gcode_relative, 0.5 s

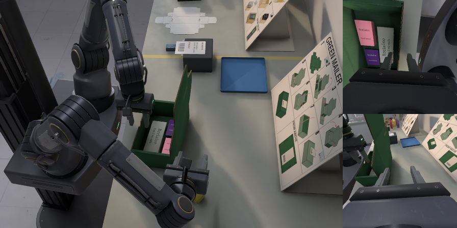R 516 -193 145, -1 94 -34, 100 1 0, 58. L 310 -39 77, 0 0 -100, -100 0 0, 40. Base. Camera 656 -811 1039, -19 64 -74, 97 22 -6

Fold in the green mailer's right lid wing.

T2 G91 G1 X0.1 Y-0.2 Z-9.8 A0.1 B0.3 C-0.4 S0.0
